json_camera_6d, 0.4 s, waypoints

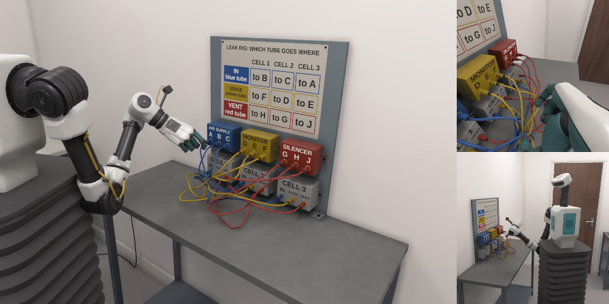R -112 -21 1153, 38 58 72, 78 23 -59, 40, tips 15 10 115, 15 85 116, 6 43 74, -10 40 66, -21 39 60. Base. Camera 636, 1 -93 -36
{"arm": {"position": [-0.112, -0.021, 1.153], "rotation": [0.501, -0.786, 0.361, 0.777, 0.226, -0.587], "gripper": 0.040, "thumb": [0.015, 0.010, 0.115], "index": [0.015, 0.085, 0.116], "middle": [0.006, 0.043, 0.074], "ring": [-0.010, 0.040, 0.066], "little": [-0.021, 0.039, 0.060]}, "base": [0.000, 0.000, 0.000]}

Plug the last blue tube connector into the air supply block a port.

{"done": true}
